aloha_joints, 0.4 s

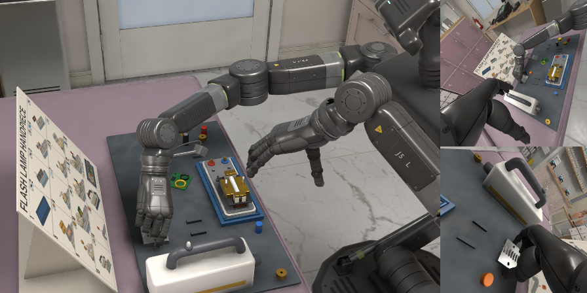R joints 103 13 -84 45 109 -60 -64, 729 -36 24, 21 -2 -98, 10 100 0, 37, tips 15 9 125, 15 79 125, 6 43 74, -10 41 66, -21 39 60. L joints 127 48 -70 104 99 -85 21, 521 149 291, 0 0 -100, -77 64 0, 96, tips 15 12 123, 21 -106 124, 4 -106 125, -13 -107 122, -28 -104 102. Torso joints 96. Camera 922 867 950, -28 -75 -60, -94 33 3
[2.216, 0.836, -1.214, 1.813, 1.719, -1.478, 0.370, 1.00, 0.015, 0.012, 0.123, 0.021, -0.106, 0.124, 0.004, -0.106, 0.125, -0.013, -0.107, 0.122, -0.028, -0.104, 0.102, 1.794, 0.232, -1.464, 0.786, 1.899, -1.042, -1.123, 0.39, 0.015, 0.009, 0.125, 0.015, 0.079, 0.125, 0.006, 0.043, 0.074, -0.010, 0.041, 0.066, -0.021, 0.039, 0.060, 0.096]

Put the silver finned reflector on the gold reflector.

[2.216, 0.836, -1.214, 1.813, 1.719, -1.478, 0.370, 1.00, 0.015, 0.012, 0.123, 0.021, -0.106, 0.124, 0.004, -0.106, 0.125, -0.013, -0.107, 0.122, -0.028, -0.104, 0.102, 1.793, 0.232, -1.464, 0.784, 1.899, -1.041, -1.124, 0.20, 0.016, 0.024, 0.123, 0.016, 0.065, 0.123, 0.006, 0.043, 0.072, -0.010, 0.041, 0.064, -0.021, 0.039, 0.057, 0.096]
